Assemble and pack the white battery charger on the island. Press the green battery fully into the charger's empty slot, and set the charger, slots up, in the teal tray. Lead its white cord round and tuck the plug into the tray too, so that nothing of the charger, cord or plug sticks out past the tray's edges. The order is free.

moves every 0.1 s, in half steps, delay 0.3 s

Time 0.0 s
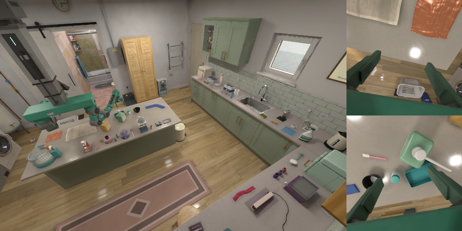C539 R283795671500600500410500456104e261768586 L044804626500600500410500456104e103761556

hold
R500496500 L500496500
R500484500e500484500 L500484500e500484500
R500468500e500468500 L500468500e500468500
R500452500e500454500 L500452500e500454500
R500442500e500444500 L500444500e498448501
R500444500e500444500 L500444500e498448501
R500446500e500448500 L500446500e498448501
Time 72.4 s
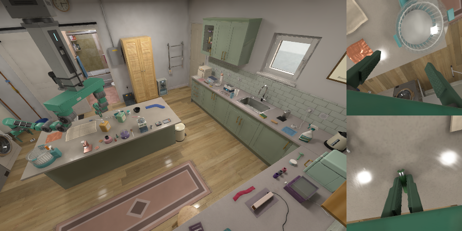C539 R169863690500600500411500454012e238776629 L070776495500600500475500403104e162733495

R576446501499458498500
R598456501499446498500
R614466499499438498500
R617468500500434500500
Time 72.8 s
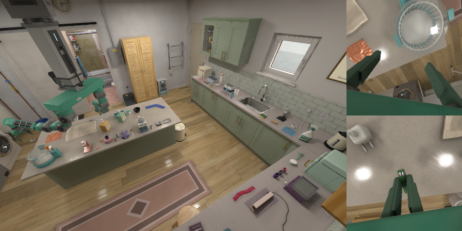C539 R174850690500600500416500446012e243777625 L070776495500600500475500403104e162733495

R617474500500434500500
R618482501500434497500
R618492501500436497500
R618498501500434497500 L500500500
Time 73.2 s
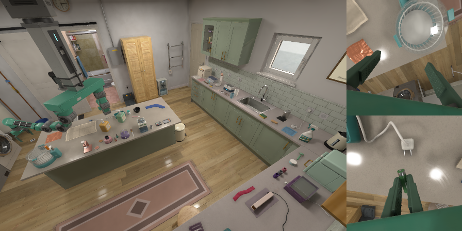C539 R194842691499600500443499418012e254778617 L070776495500600500475500403104e162733495

R618508501500434500500
R618514501500432500500
R617522500500434500500
R617528500500434497500
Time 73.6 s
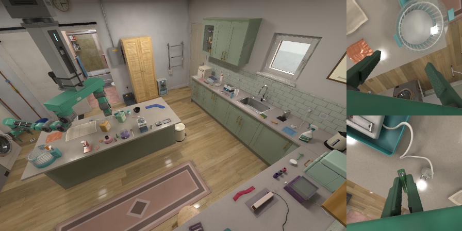C539 R218839692500600500484500401012e261777607 L070776495500600500475500403104e162733495

R610528500500438497500
R598526501502444499500
R574520502502458499500
R550514500500472500500
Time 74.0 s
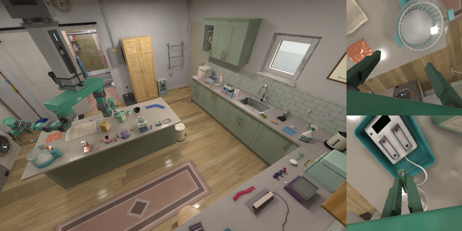C539 R244844693500600500534500406012e261776600 L070776495500600500475500403104e162733495

R523506500499486498500
hold
hold
hold
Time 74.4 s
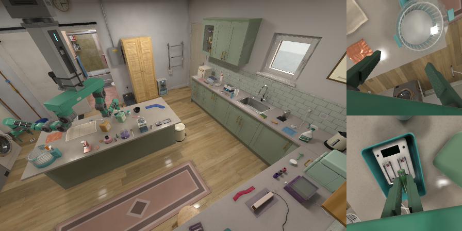C539 R257847693500600500556500417012e260776599 L070776495500600500475500403104e162733495

hold
R501512502
R501524502
R500536500
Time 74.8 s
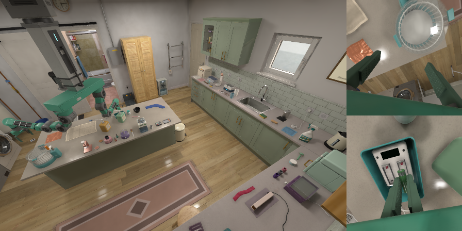C539 R258847693500600499558499419012e260776599 L070776495500600500475500403104e162733495

R500538500
R500534500
R500524500
R500520500
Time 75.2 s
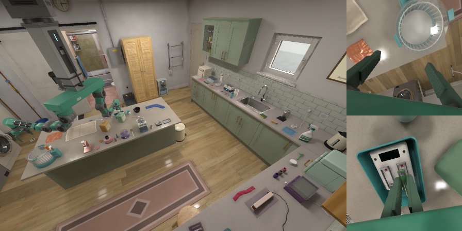C539 R258853693500600499558499419012e260777600 L070776495500600500475500403104e162733495

R500518497500498500510
R500514497500498500507
R499510496500500500500
hold
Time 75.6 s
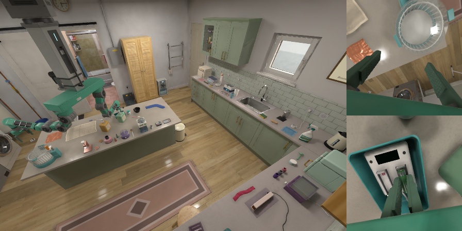C539 R258857694500600500558500419012e260777600 L070776495500600500475500403104e162733495

hold
hold
hold
R499498496
